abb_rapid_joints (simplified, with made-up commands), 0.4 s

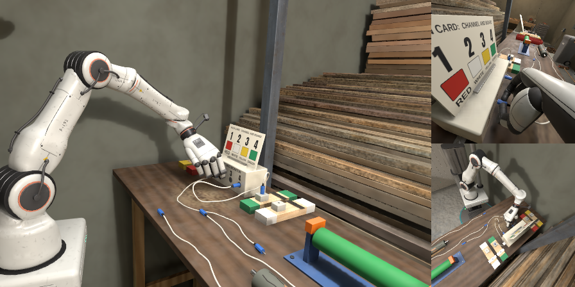R joints -37 28 92 -71 80 124, 665 237 33, 40 7 -91, 18 -98 0, 0, tips 23 52 154, 26 79 157, 9 64 89, -14 61 80, -31 59 72. Torso joints 398. Base. Camera 266 -809 443, 33 91 -24, 94 -33 5
MoveAbsJ [-37.0,27.8,91.8,-70.6,80.4,123.7], v10, fine, tool0;
g_MoveTo 0.0;
Set_thumb [23.3,52.5,154.5];
Set_index [25.8,79.0,157.3];
Set_middle [9.4,63.8,89.2];
Set_ring [-14.1,60.9,79.7];
Set_little [-31.3,59.0,72.3];
Set_torso [397.7];
Set_base [0.0,0.0,0.0];

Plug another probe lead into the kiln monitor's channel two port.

MoveAbsJ [-36.6,29.1,89.8,-70.7,80.5,122.8], v30, fine, tool0;
Set_thumb [29.2,75.1,142.5];
Set_index [30.9,56.7,142.3];
Set_middle [9.4,63.9,89.6];
Set_ring [-14.2,61.1,79.4];
Set_little [-30.8,59.0,72.3];
Set_base [0.2,0.1,0.0];
